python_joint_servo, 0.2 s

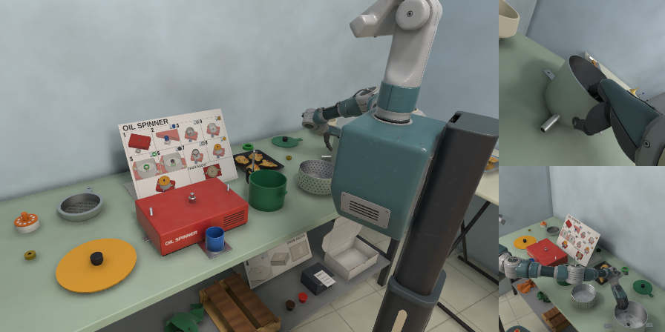R joints 83 62 -119 53 59 -87 125, 431 -689 860, -16 -26 -95, -51 -80 31, 30, tips 15 24 124, 21 69 125, 4 69 125, -12 70 121, -28 72 109. Torso joints 697. Base. Camera -119 711 1488, 53 -71 -46, -78 -62 6
arm.servo_j([1.457, 1.085, -2.083, 0.928, 1.033, -1.519, 2.177])
arm.gripper.move(0.030)
arm.move_thumb(0.015, 0.024, 0.124)
arm.move_index(0.021, 0.069, 0.125)
arm.move_middle(0.004, 0.069, 0.125)
arm.move_ring(-0.012, 0.070, 0.121)
arm.move_little(-0.028, 0.072, 0.109)
torso.move(0.697)
base.move(0.000, 0.000, 0.000)

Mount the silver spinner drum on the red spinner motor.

arm.servo_j([1.444, 1.079, -2.080, 0.917, 1.037, -1.510, 2.180])
arm.move_middle(0.004, 0.070, 0.125)
arm.move_little(-0.028, 0.073, 0.109)
